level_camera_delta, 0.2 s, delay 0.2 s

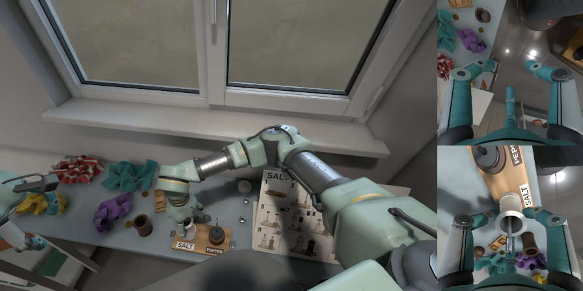R -109 645 296, 0 100 0, -87 1 -50, 45, tips 0 -29 146, 28 16 146, -26 15 146. L -347 371 157, 0 100 1, 70 0 -71, 60, tips 0 38 147, 33 -19 147, -33 -19 146. Base. Head -21 44. Camera 751, 0 70 72, 100 0 0

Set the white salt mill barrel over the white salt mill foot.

R500495500500500500505t500496500i503502500m497502500 L500500500500500500501t500500500i500500500m500500501 B500500500
